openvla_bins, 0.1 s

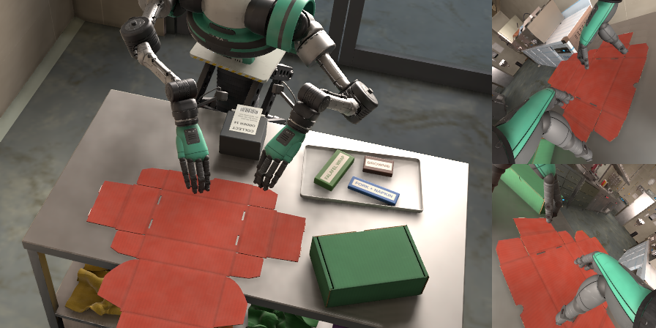R -123 19 1830, -5 68 73, 32 70 -64, 96, tips 15 -12 123, 21 106 124, 4 106 125, -13 107 122, -28 104 102. L 73 14 1810, -5 68 73, 70 -50 51, 96, tips 15 12 123, 21 -106 124, 4 -106 125, -13 -107 122, -28 -104 102. Base. Camera 1474, 5 -68 -73

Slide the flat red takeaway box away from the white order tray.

128 128 128 128 128 128 255 128 128 128 128 128 128 128 128 128 128 128 128 128 128 128 123 139 123 128 138 138 255 128 128 128 128 128 128 128 128 128 128 128 128 128 128 128 128 128 128
